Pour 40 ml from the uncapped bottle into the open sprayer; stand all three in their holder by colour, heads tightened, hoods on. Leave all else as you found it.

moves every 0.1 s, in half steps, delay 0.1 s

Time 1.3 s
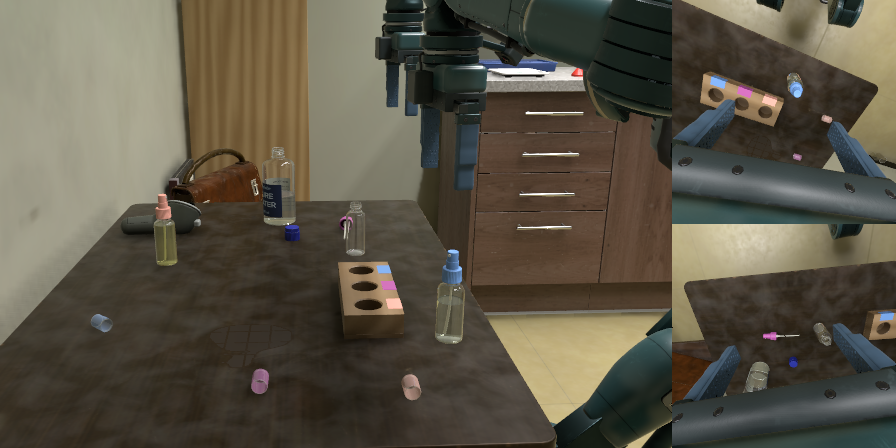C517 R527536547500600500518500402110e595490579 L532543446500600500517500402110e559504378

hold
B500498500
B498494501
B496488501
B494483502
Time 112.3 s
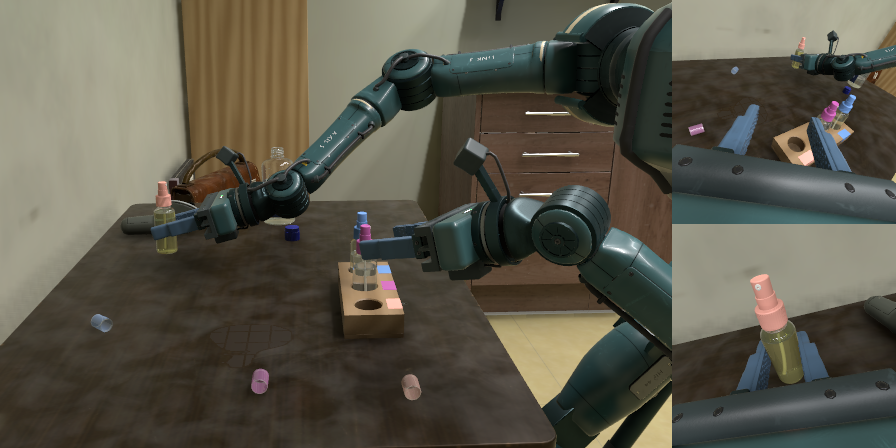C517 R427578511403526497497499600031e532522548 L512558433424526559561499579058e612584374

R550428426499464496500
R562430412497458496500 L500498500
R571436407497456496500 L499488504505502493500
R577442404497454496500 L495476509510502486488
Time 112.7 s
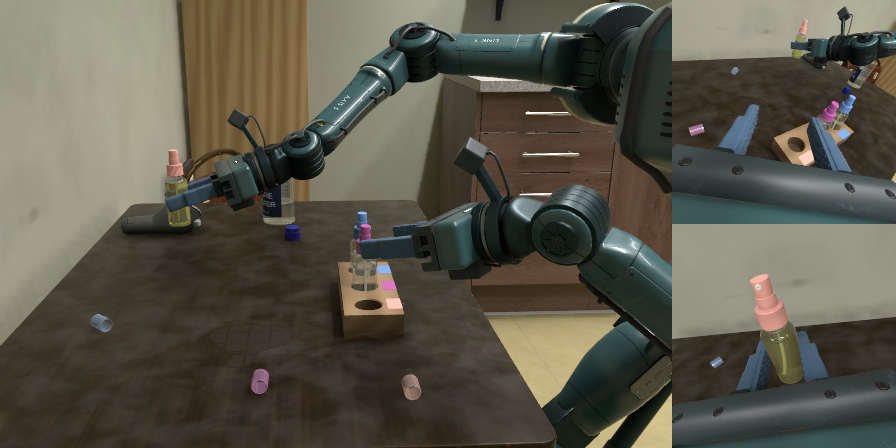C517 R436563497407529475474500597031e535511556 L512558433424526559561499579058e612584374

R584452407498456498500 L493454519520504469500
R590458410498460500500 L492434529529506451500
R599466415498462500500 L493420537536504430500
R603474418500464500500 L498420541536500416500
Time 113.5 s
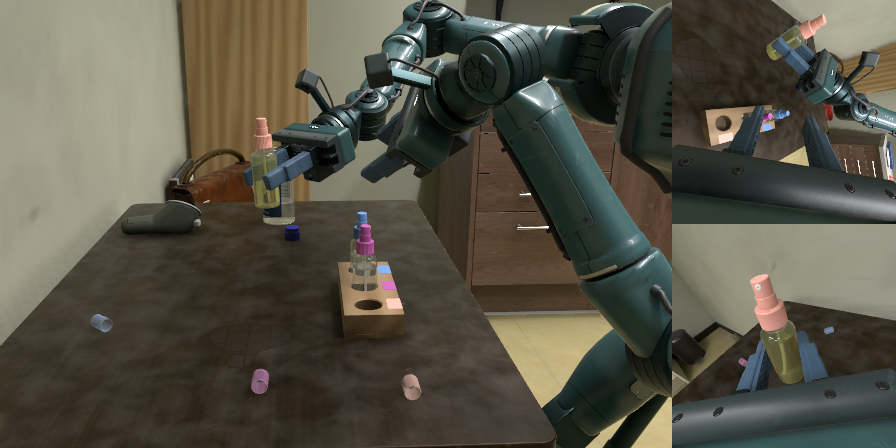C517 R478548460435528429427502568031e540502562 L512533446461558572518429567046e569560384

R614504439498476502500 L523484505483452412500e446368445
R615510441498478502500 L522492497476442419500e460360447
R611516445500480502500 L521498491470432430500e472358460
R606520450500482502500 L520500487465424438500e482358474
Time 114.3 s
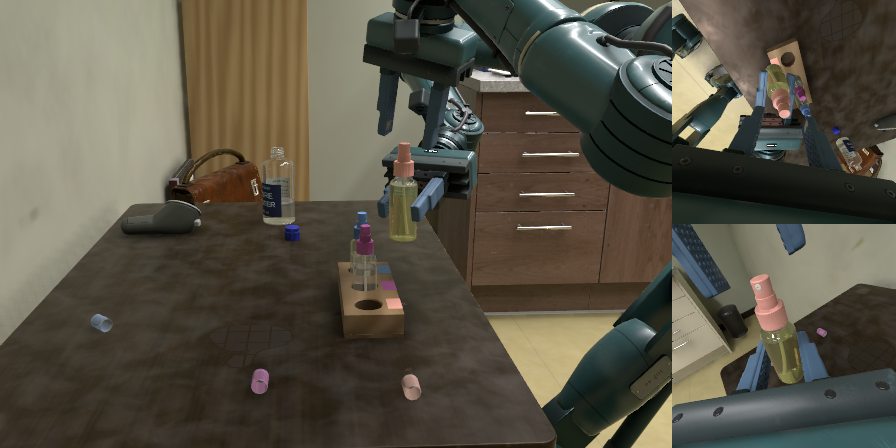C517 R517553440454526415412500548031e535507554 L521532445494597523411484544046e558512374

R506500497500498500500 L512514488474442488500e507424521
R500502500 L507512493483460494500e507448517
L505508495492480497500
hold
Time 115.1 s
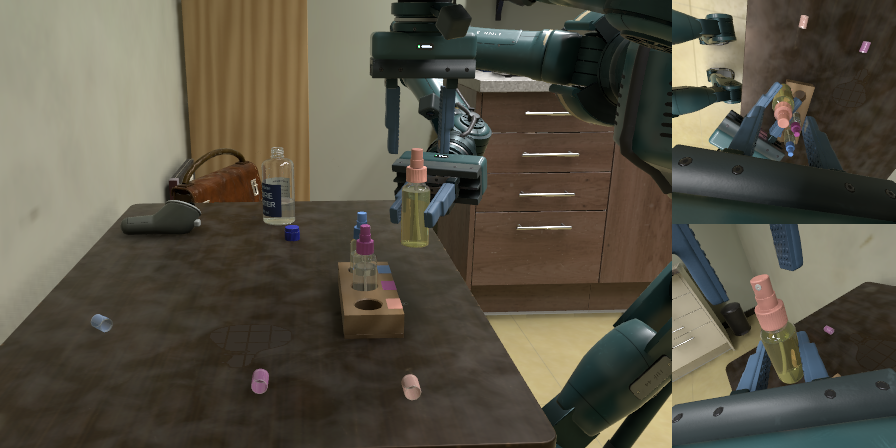C517 R519554438455526414411500546031e534508553 L523535441500600500400500500046e561492377

hold
hold
hold
hold
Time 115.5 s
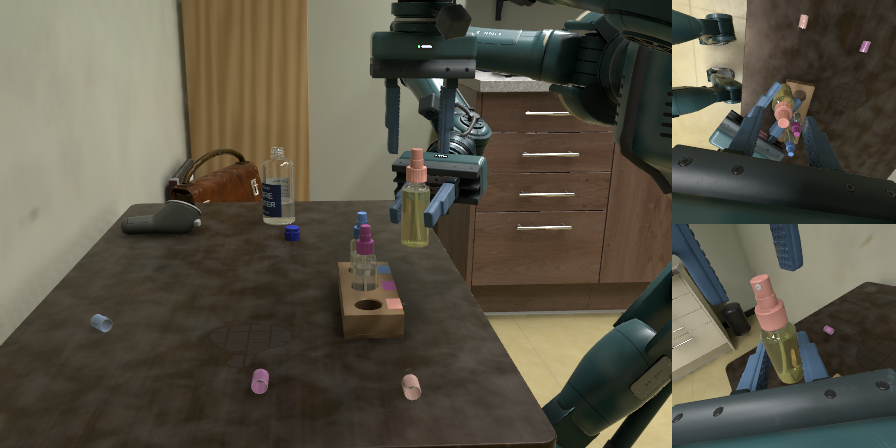C517 R519554438455526414411500546031e534508553 L523535441500600500400500500046e561492377

hold
hold
hold
hold
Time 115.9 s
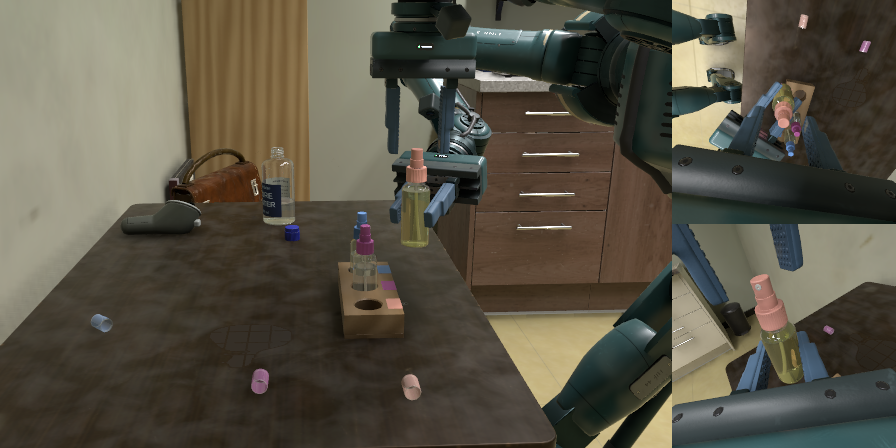C517 R519554438455526414411500546031e534508553 L523535441500600500400500500046e561492377

hold
hold
hold
hold
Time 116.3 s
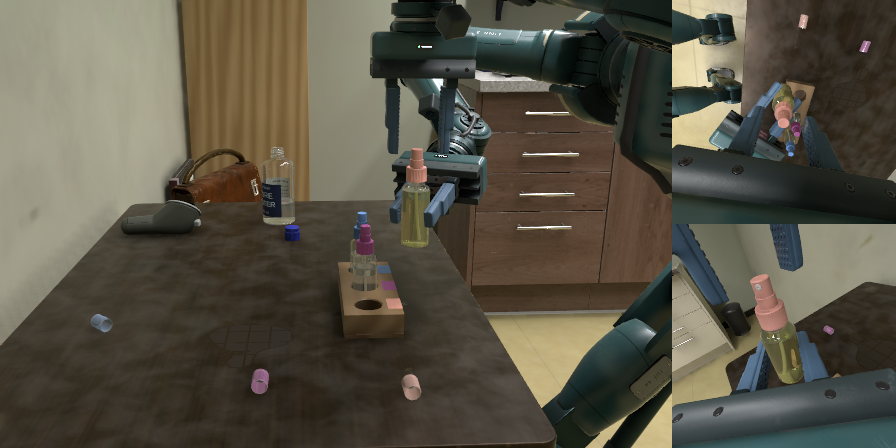C517 R519554438455526414411500546031e534508553 L523535441500600500400500500046e561492377

L498506502
L499512504
L499522504500500498500
L501528504
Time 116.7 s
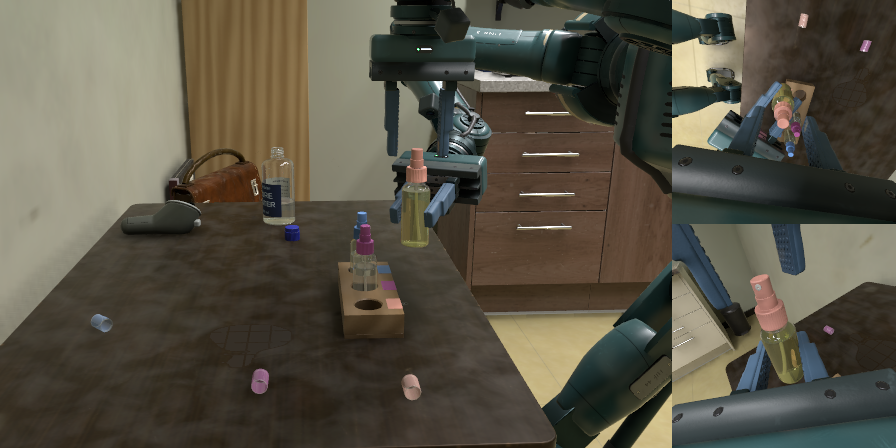C517 R519554438455526414411500546031e534508553 L523536442500600500400500500046e560493377

L501530504498500498500
L500526502
L500518502
L500512500
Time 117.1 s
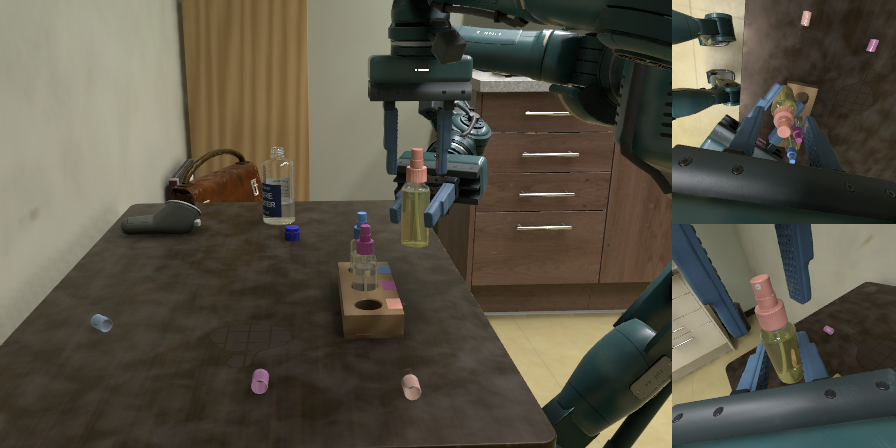C517 R519554438455526414411500546031e534508553 L523541442501600499400501500046e559495378

hold
hold
hold
L500500500500500500468
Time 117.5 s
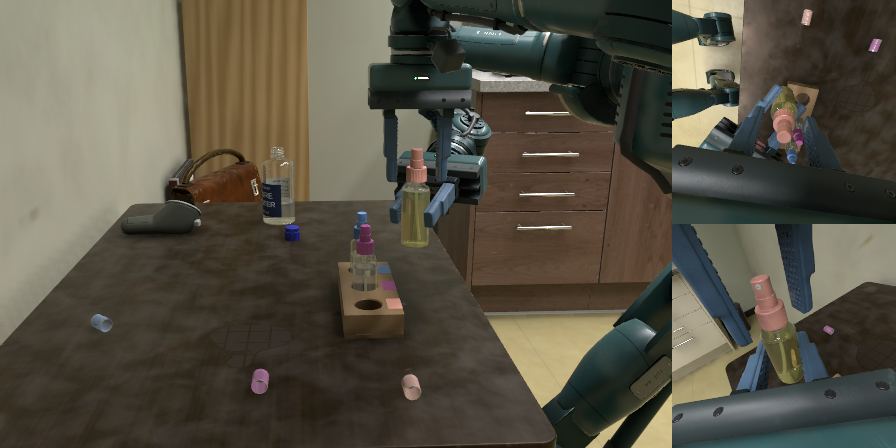C517 R519554438455526414411500546031e534508553 L523543442501600499400501500046e559496377

hold
hold
hold
hold
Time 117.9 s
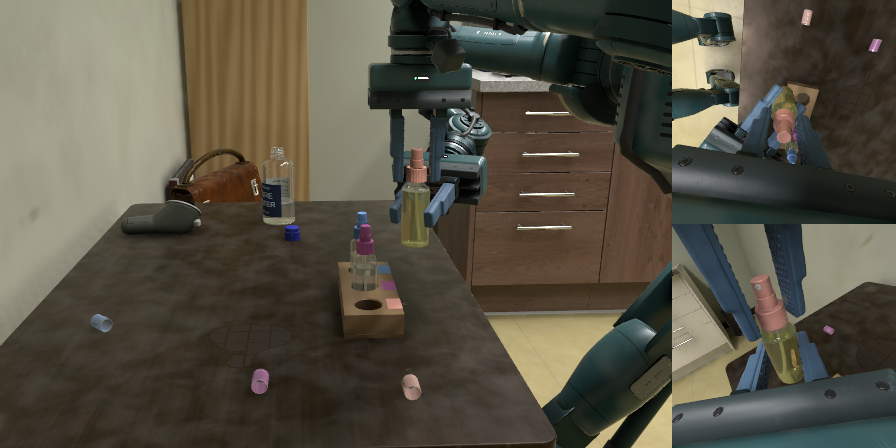C517 R519554438455526414411500546031e534508553 L523543442501600499400501500026e559496377

hold
hold
hold
hold
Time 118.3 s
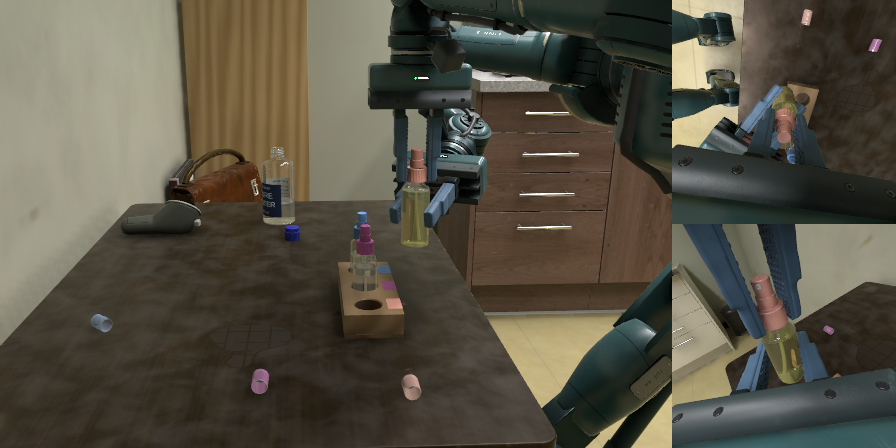C517 R519554438455526414411500546031e534508553 L523543442501600499400501500023e559496377

hold
L500500500500502500500
L500500500500516500500
L500500500500536500500
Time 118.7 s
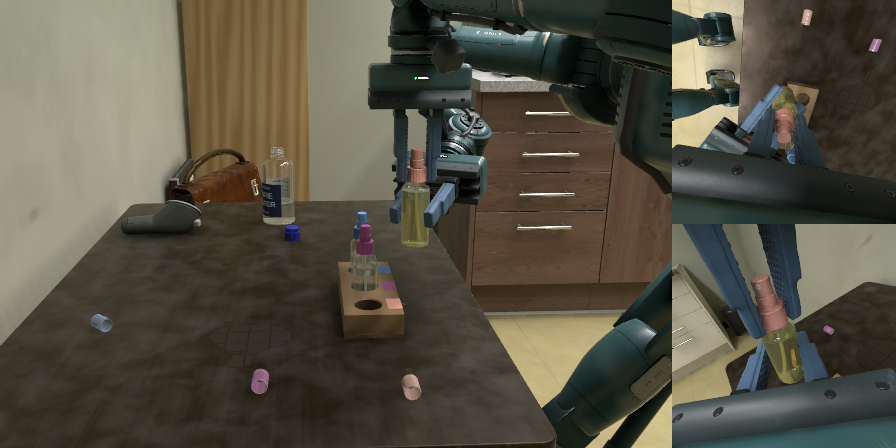C517 R519554438455526414411500546031e534508553 L523543442501600499400501500023e559496377

L500500500500564500500
L498500500500588500500
L498500500502600498500
R502500500 L500500500502604498500
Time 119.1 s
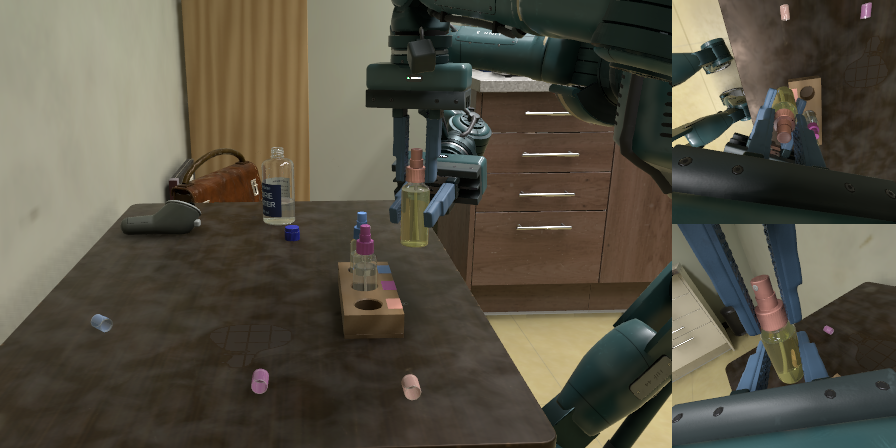C517 R519554438455526414411500546031e534508553 L523543442501600499409501541023e559498377

L500500500500606500500
L500500500500608500500
L498500500500606500500
L498500500502606498500
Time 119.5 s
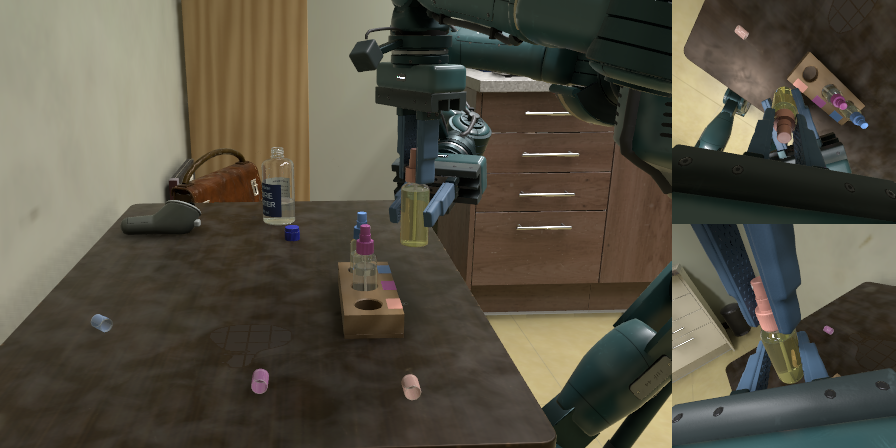C517 R519554439455526414411500546031e534508553 L523543442501600499461501592023e558500377

L498500500502606500500
L500500500500608500500
L500500500500606500500
L498500502500606498500e502486502
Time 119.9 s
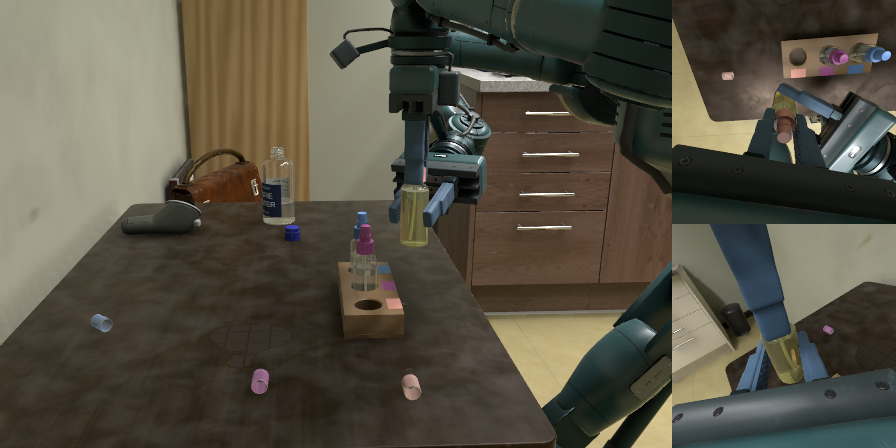C517 R519554439455526414411500546031e534508553 L523543442501600499536500593023e558502377

L498500502500606498500
L500500502500606500500
L500502502502606500500
L498502500502606500500
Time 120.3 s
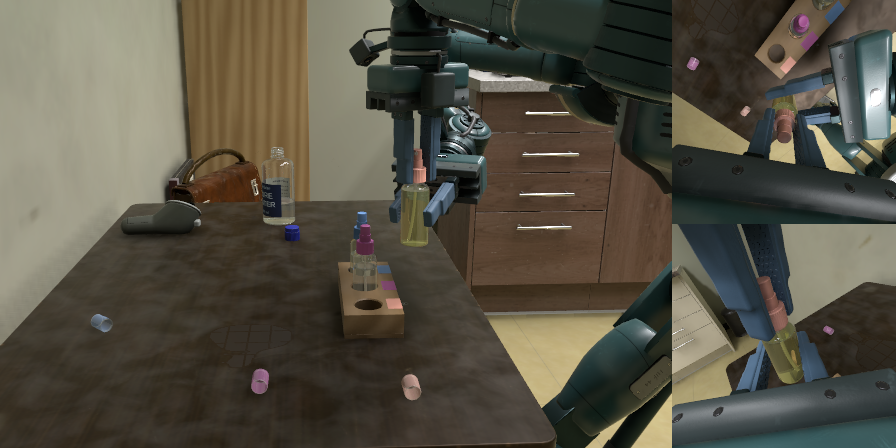C517 R519554439455525414411500546031e534508553 L523543442501600499594500535023e558502377

L498500502500608498500
L500500502500606500500e500500500
L500500502500606500500e504482499
L500500502500606500500
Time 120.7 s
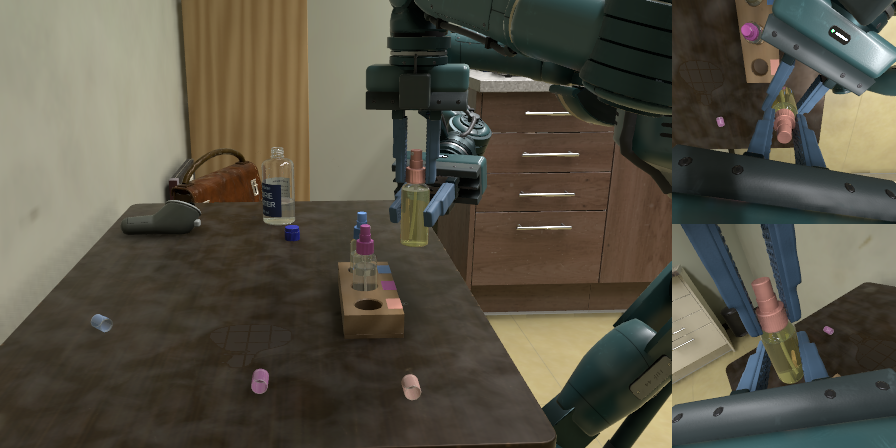C517 R519554439455525414411500546031e534508553 L523543442501600499592499460023e558502377

L500500502500606500500
L500500502500606498500
L500502502500606498500
L500502502502606500500
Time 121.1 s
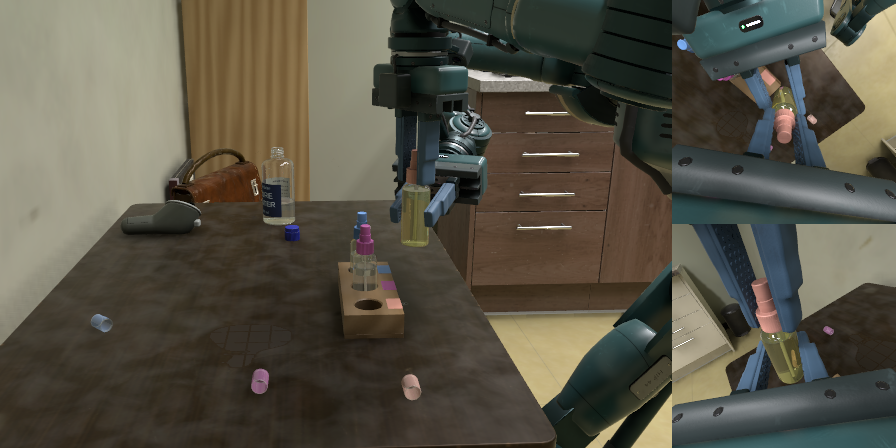C517 R519554439455525414411500546031e534508553 L523543442501600499540499408023e558503378

L500500500502606500500e503490495
L500500500500606500500e504478499
L500500500500606500500
L500502502500598500500
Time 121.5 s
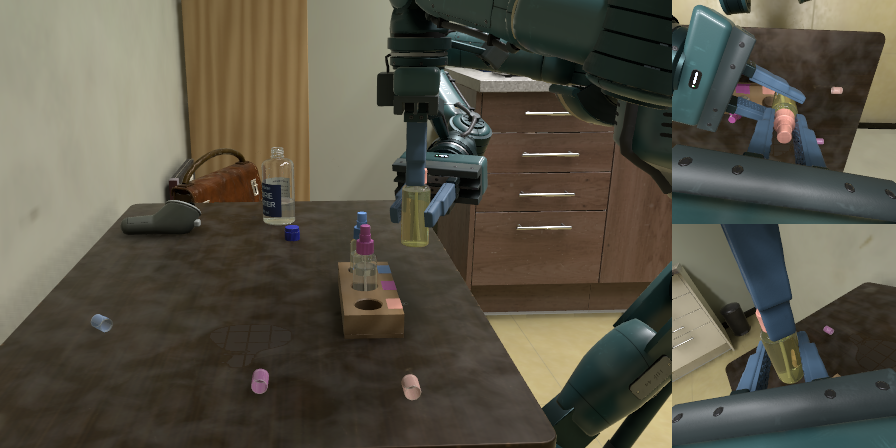C517 R519554438455525414411500546031e534508553 L523544442501600499475500403023e558501377

L500500500500580500500
L500500500500558500500
L500500500500534500500
hold
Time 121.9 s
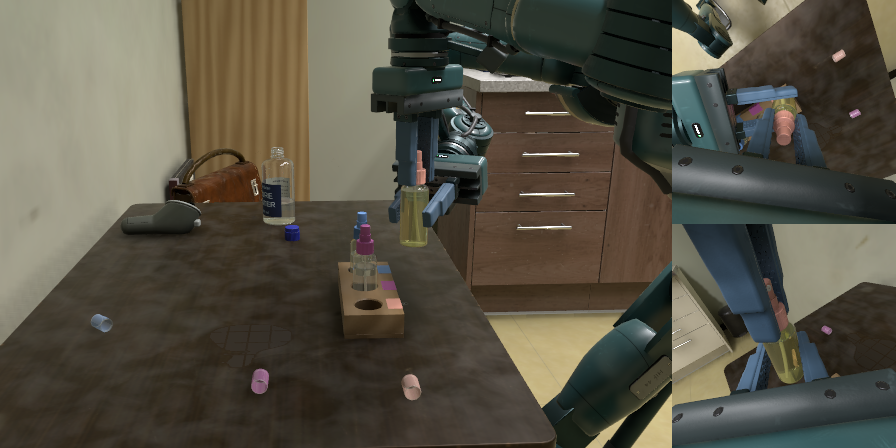C517 R519554439454525415412500548031e534508553 L523544442501600499428500431023e558503377

hold
hold
hold
hold
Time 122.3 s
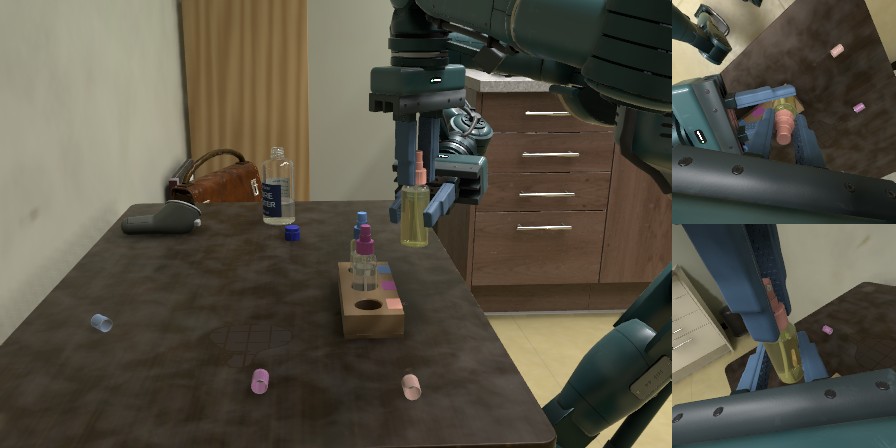C517 R519554439454526415412500547031e534508553 L523544442501600499424500435023e558503377

hold
hold
hold
hold
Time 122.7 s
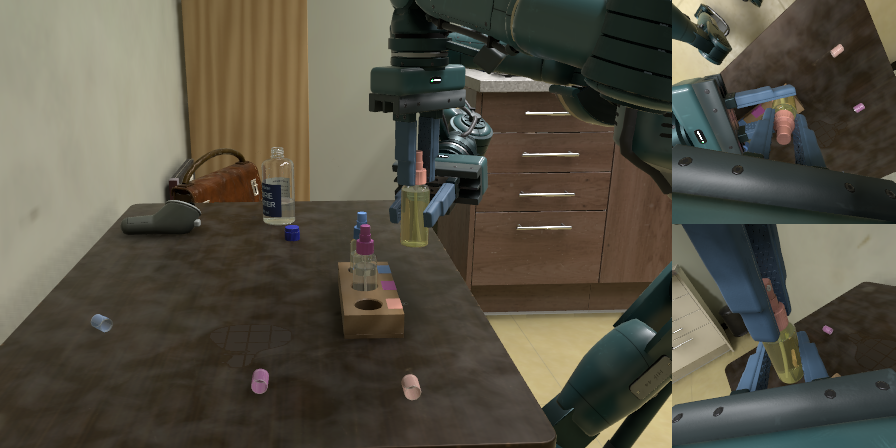C517 R519554439454526415412500547031e534508553 L523544442501600499424500435023e558503377

hold
hold
hold
R502500500500498500527
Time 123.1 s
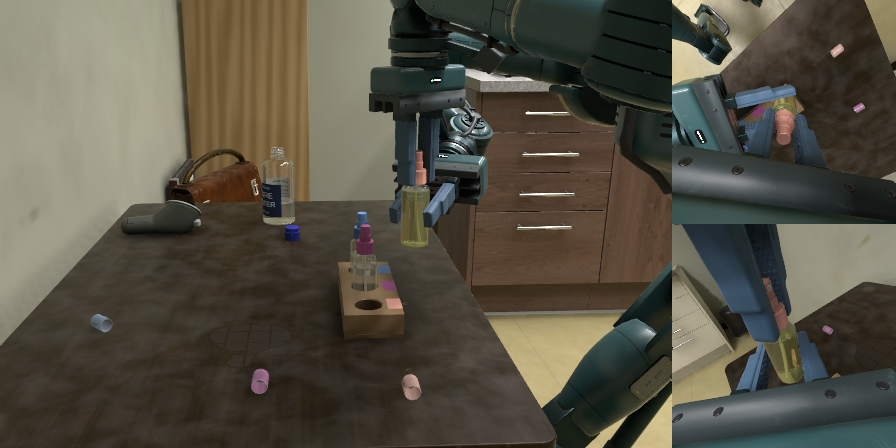C517 R519554439454526415412500547031e534508553 L523544442501600499424500435023e558503377

hold
hold
hold
hold
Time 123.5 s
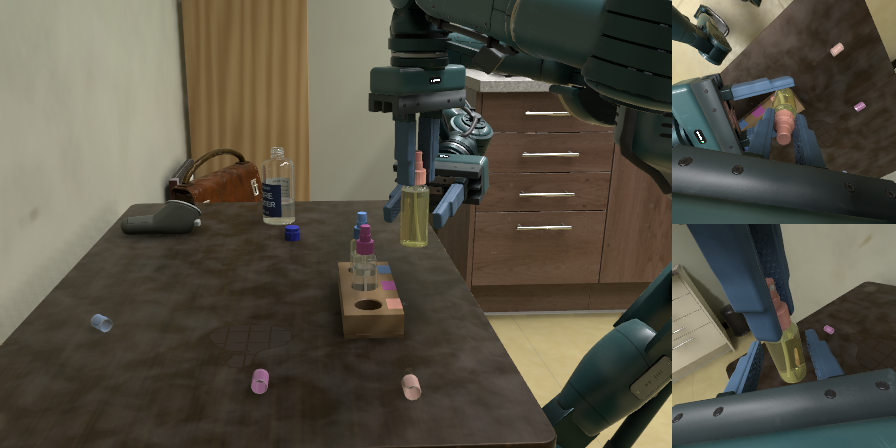C517 R519554438455526414411500547054e534508553 L523544442500600499424500436023e558503377

hold
hold
R503498508 L500500500
R509494519 L498502500500498500500
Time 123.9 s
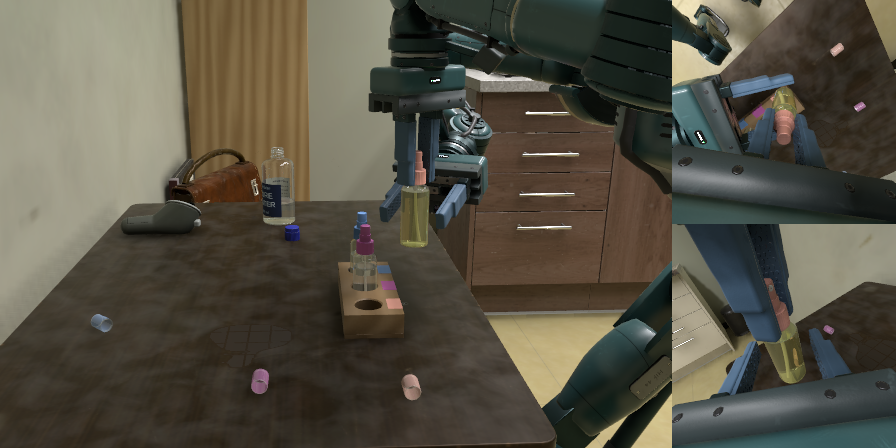C517 R519554439455526414411500546058e534508553 L523544442500600499424500435023e558503377

R517490536500498500500 L489512506500486500500
R521486549500494500500 L475524512500472500500
R519486562500488500500 L458542520500454500500
R512488567500480500500 L447556526500438502500
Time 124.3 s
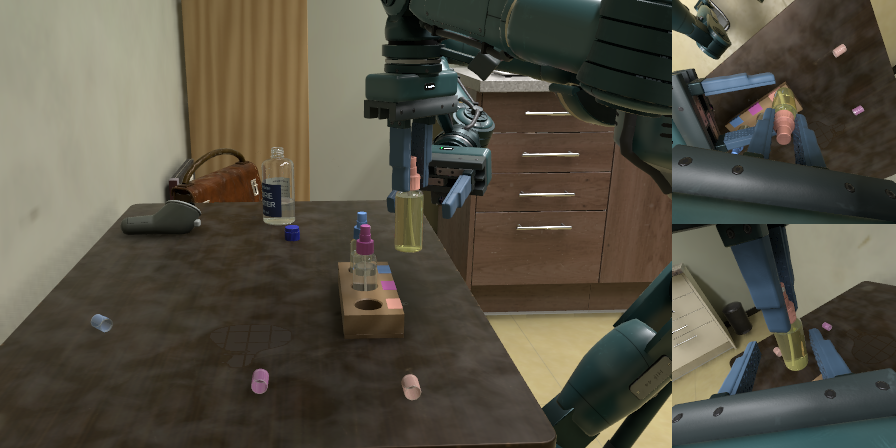C517 R522552445457526414411500545058e539507561 L521546443501600499430500428023e557504379

R505494562498474500500 L447556524500440502500
R500496555498472500500 L455546521500448502500
R497500549500474500500 L462538516502458502500
R493502551502474502500 L471530512502466502500
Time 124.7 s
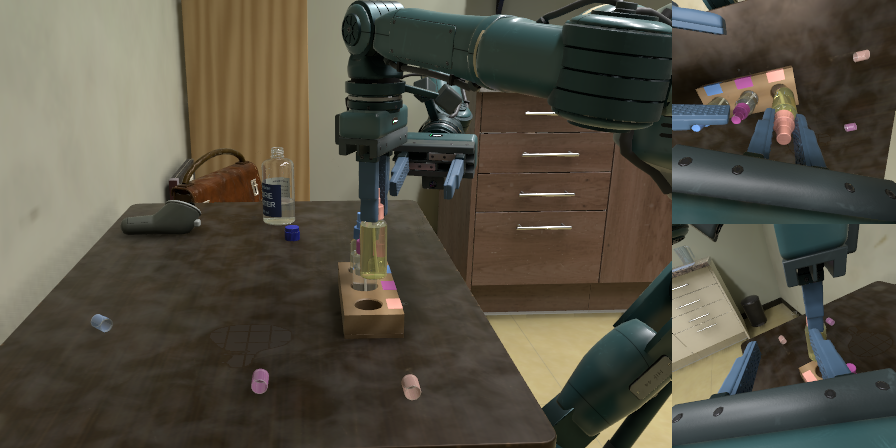C517 R524551458471525408405500530058e554512579 L510557448501600500464500407023e554508387

R493502551502472502500 L481520509500478502500
R495500549500472500500 L487512506500486500500
R498496539498478500500 L494506503500494500500
R498496527498484500500
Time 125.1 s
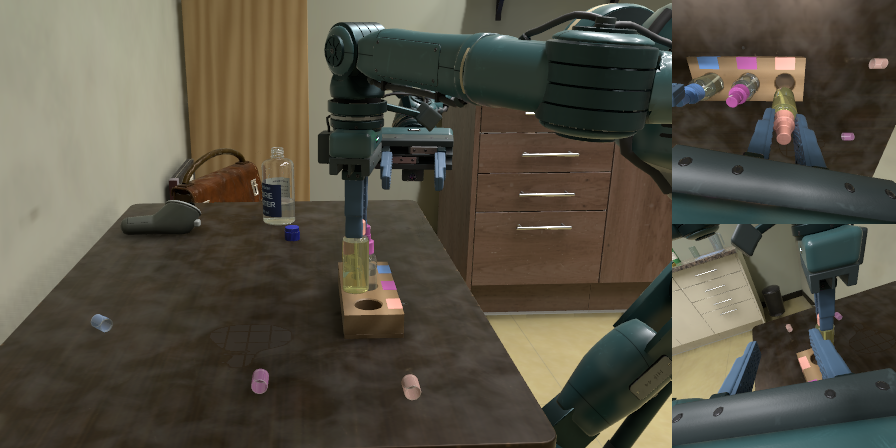C517 R523551469489527404401500511058e565522586 L506562450500600500482500402023e552511391

R500498512
hold
hold
hold
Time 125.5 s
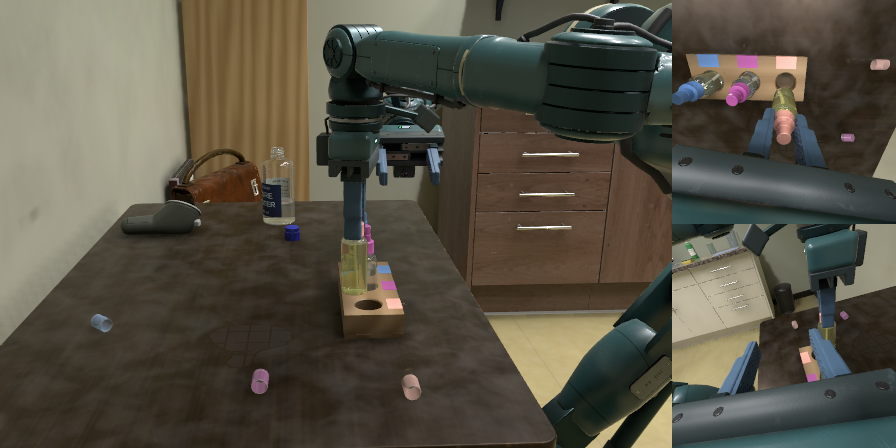C517 R522551473496526403400500504058e566523587 L506562450500600500483500401023e552511391

hold
hold
hold
hold
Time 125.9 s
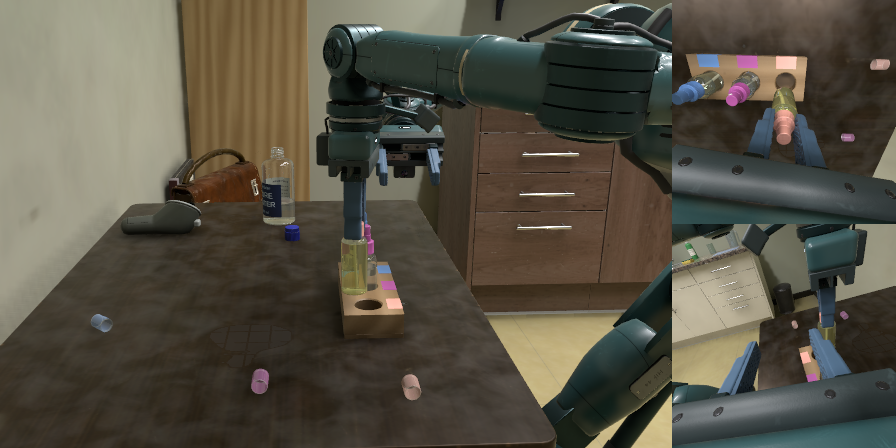C517 R522551473496526403400500504058e566523587 L506562450500600500483500401023e552511391

hold
hold
hold
hold
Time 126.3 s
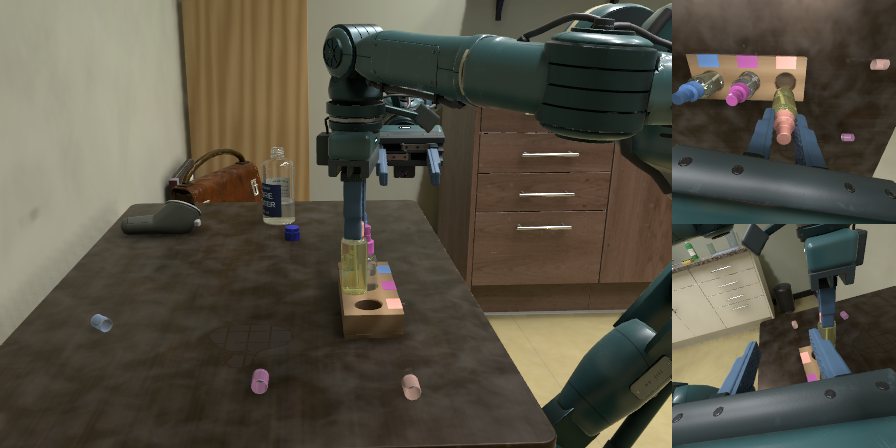C517 R522551473496526403400500504058e566523587 L506562450500600500483500401023e552511391

hold
hold
hold
hold
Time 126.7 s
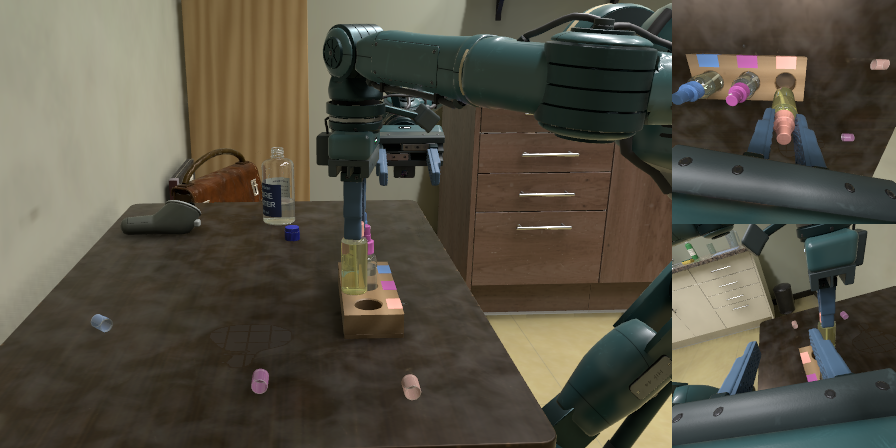C517 R522551473496526403400500504058e566523587 L506562450500600500483500401023e552511391

hold
L504502499
L508502499
L514506500
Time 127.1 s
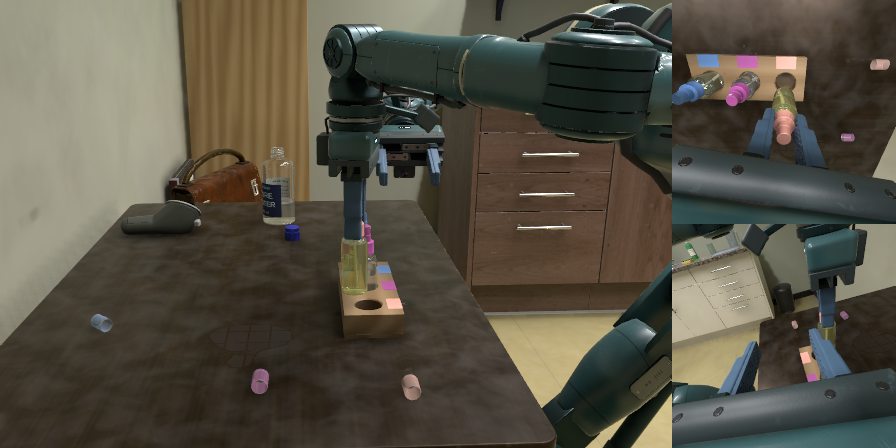C517 R522551473496526403400500504058e566523587 L506562450500600500483500401023e553511391

L520508499
L518514499
L512518498
L506526499
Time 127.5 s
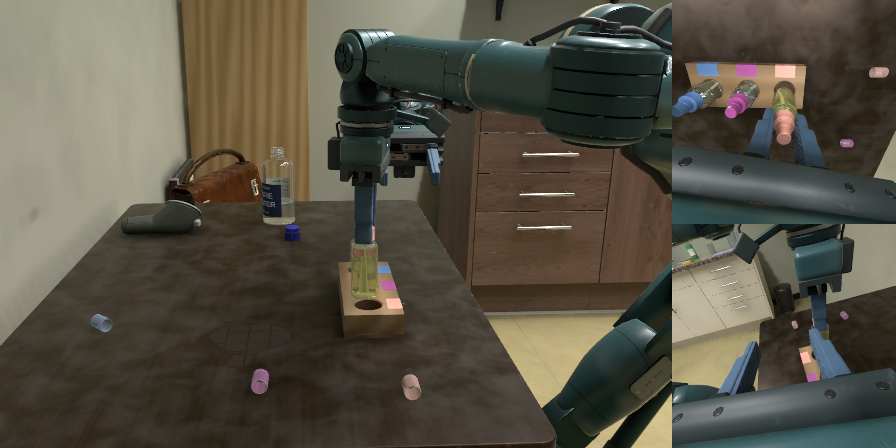C517 R522551473496526403400500504058e566523587 L510564450500600500483500402023e553513388

L502530500
L500530500
L500528500
L502524500
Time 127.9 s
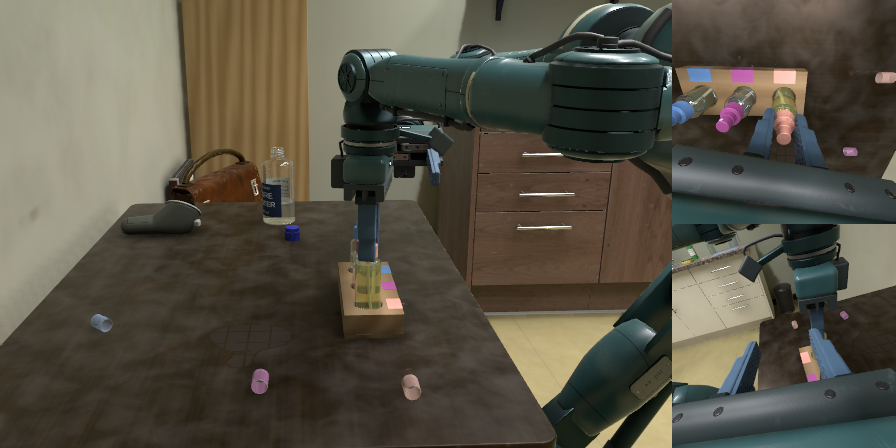C517 R522551473496526403400500504058e566523587 L510570450500600500483500401023e553515388

L500516500
L500506500
L500504500
hold
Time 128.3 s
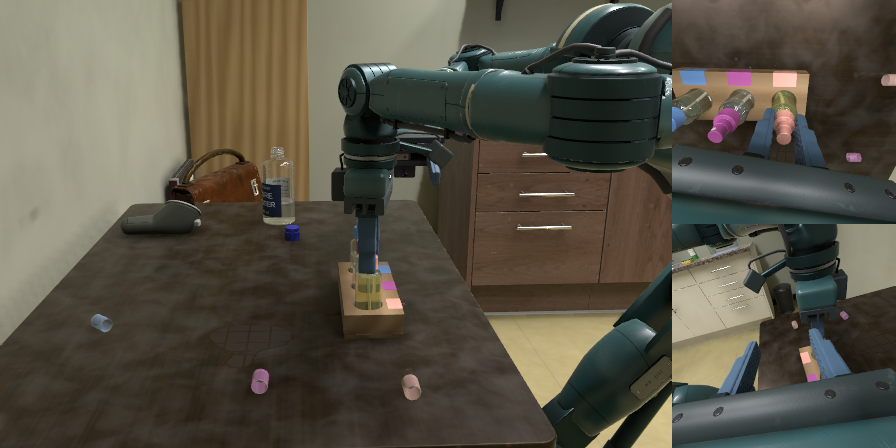C517 R522551473496526403400500504058e566523587 L510573450500600500483500401023e553517388

hold
hold
hold
hold
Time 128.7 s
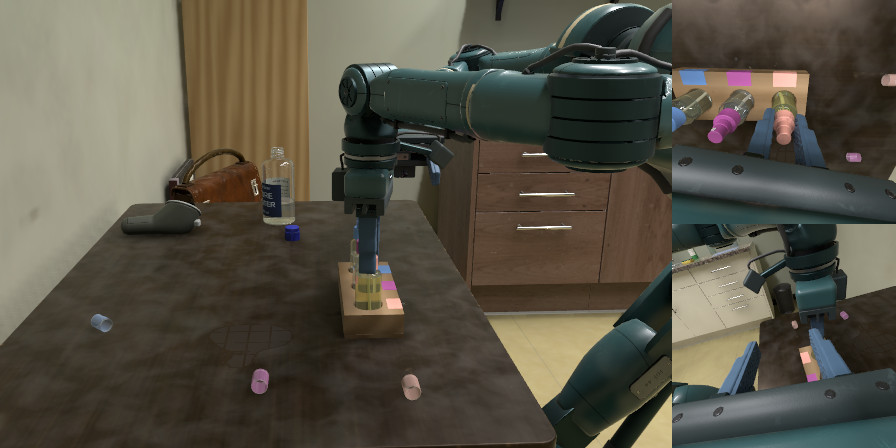C517 R522551473496526403400500504058e566523587 L510573450500600500483500401023e553517388

hold
hold
hold
hold
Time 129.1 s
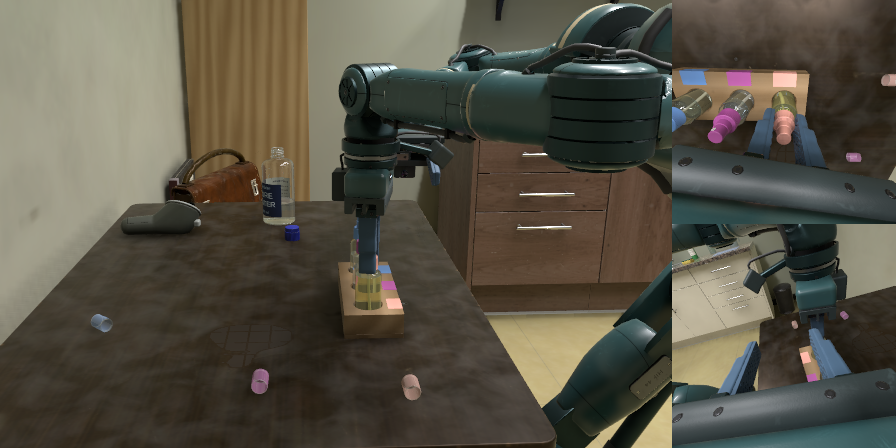C517 R522551473496526403400500504058e566523587 L510573450500600500483500401023e553517388

hold
hold
hold
hold
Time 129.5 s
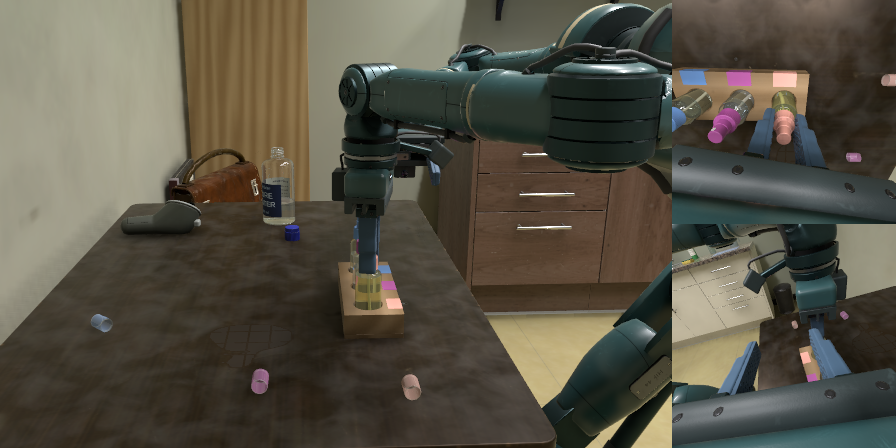C517 R522551473496526403400500504058e566523587 L510573450500600500483500401023e553517388

hold
hold
hold
hold
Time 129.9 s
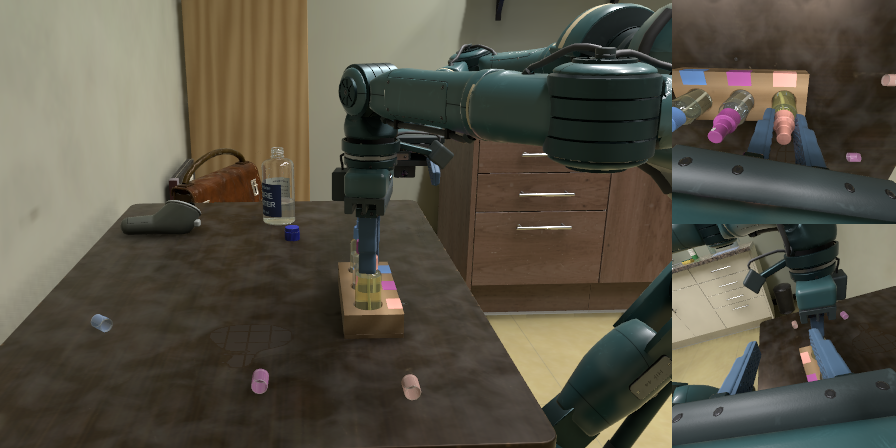C517 R522551473496526403400500504058e566523587 L510573450500600500483500401023e553517388

hold
hold
hold
hold
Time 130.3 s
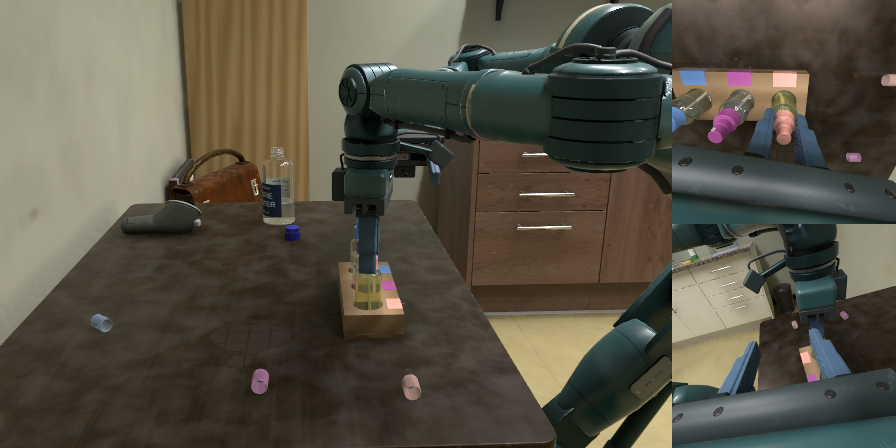C517 R522551473496526403400500504058e566523587 L510573450500600500483500401023e553517388

hold
hold
hold
hold
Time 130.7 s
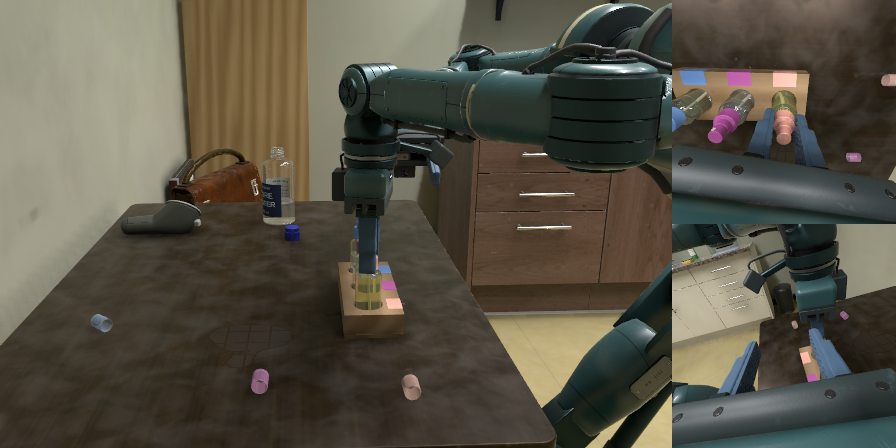C517 R522551473496526403400500504058e566523587 L510573450500600500483500401023e553517388

hold
hold
hold
hold
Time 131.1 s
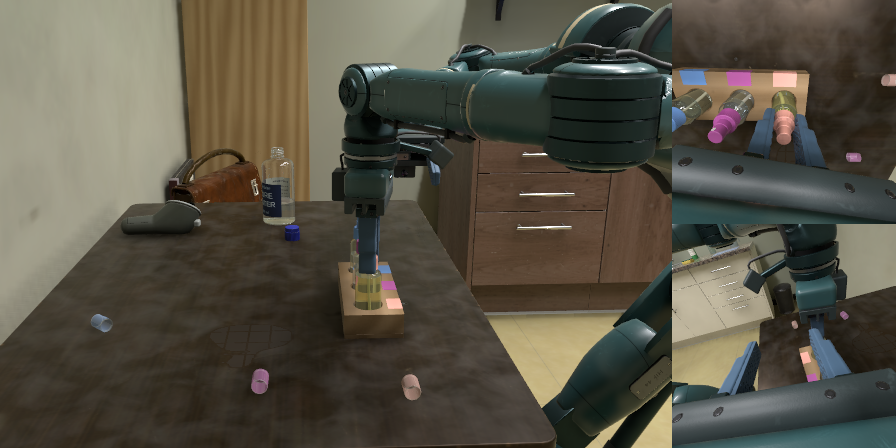C517 R522551473496526403400500504058e566523587 L510573450500600500483500401023e553517388

hold
hold
hold
hold
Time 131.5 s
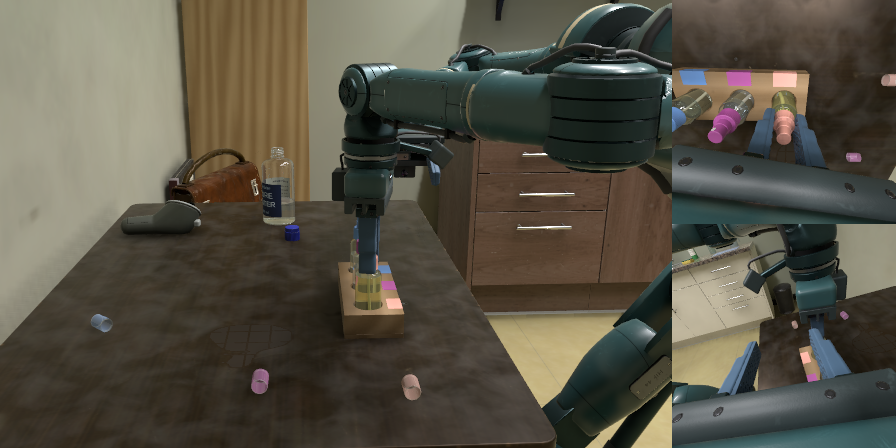C517 R522551473496526403400500504058e566523587 L510573450500600500483500401023e553517388

hold
hold
hold
hold
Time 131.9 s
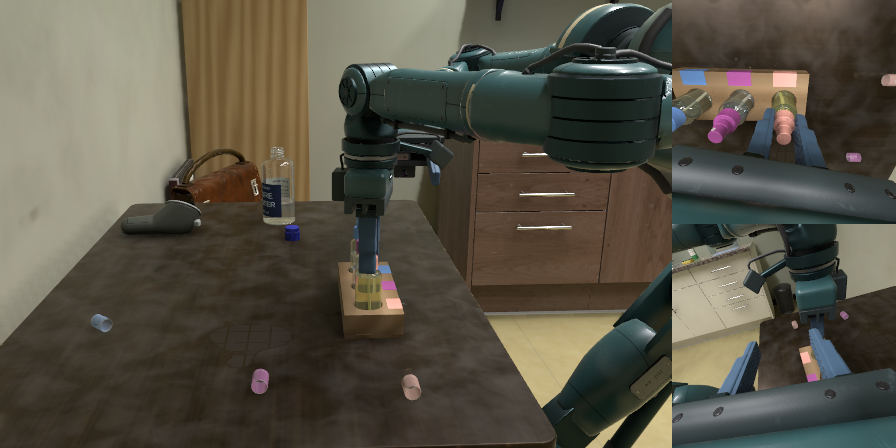C517 R522551473496526403400500504058e566523587 L510573450500600500483500401023e553517388

hold
L500504500500500498519
hold
L500502500500500500500
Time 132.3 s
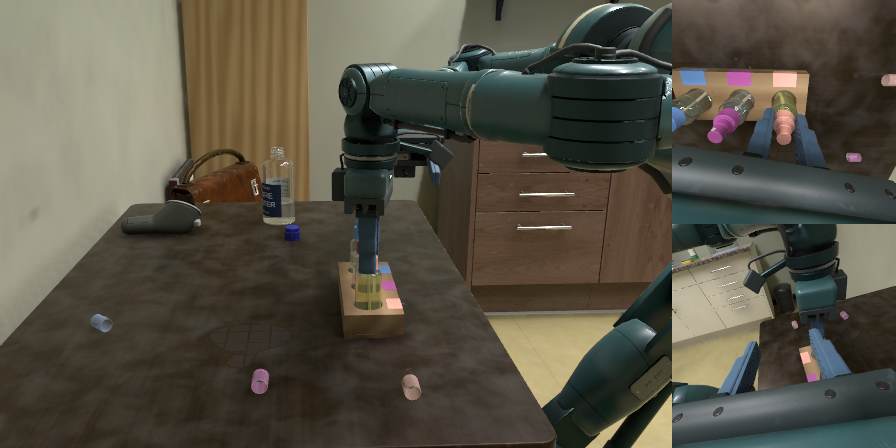C517 R522551473496526403400500504058e566523587 L510573450500600500483500401028e553517388

hold
L500496500
L500486500
L500472500500498500500
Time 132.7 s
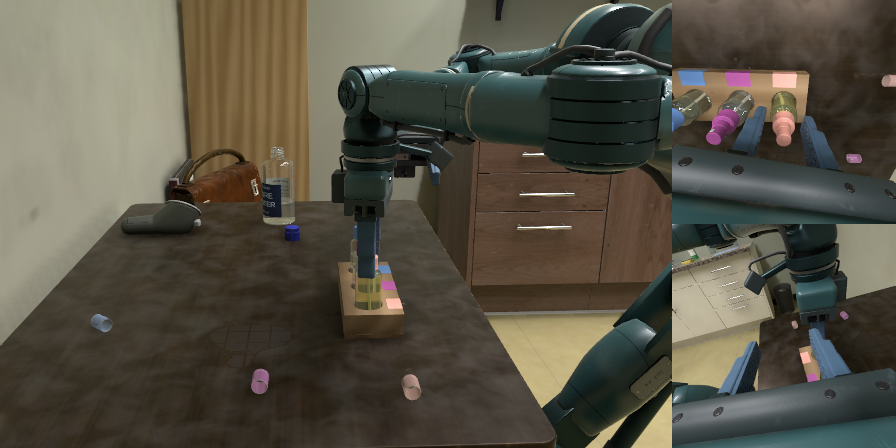C517 R522551473496526403400500504058e566523587 L510573450500600500483500401042e553517388

L499454496502490498500
L501442492501476496492
L503440481503454493500
L506448473505434491500
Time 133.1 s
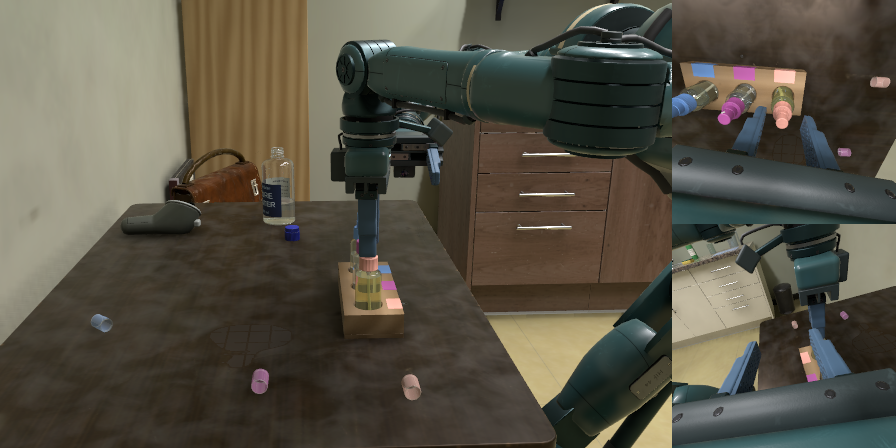C517 R522551473496526403400500504058e566523587 L510565449502600501491501400038e553513388

L509466464504416487500
L509480462504404485500
L510490460503398481500e514496460
L511496462503398481500e516494459
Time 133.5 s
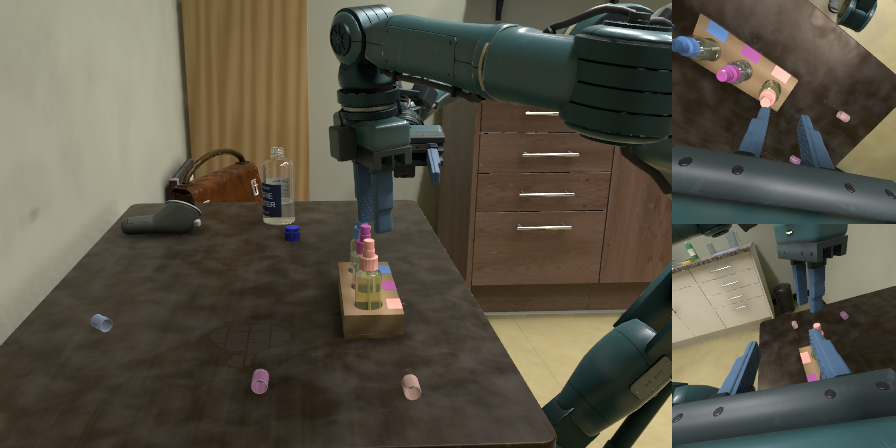C517 R522551473496526403400500504058e566523587 L512557443508599507546502411034e555510381

L511502462501398480500e518500459
L511504462501398478500
L511504464501400476500
L511506464498400474500
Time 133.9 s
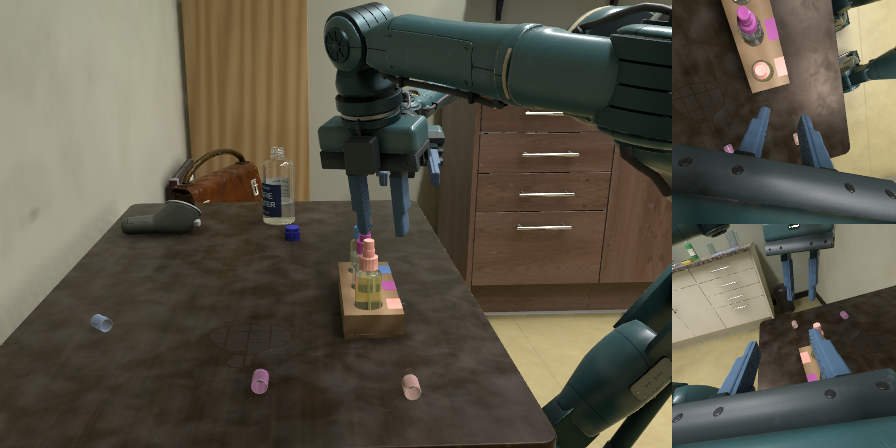C517 R522551473496526403400500504058e566523587 L514556435514598516593492465034e559510373

L509510464498400472500
L509510466498402470500
L509510464499400468500
L509510466499402468500
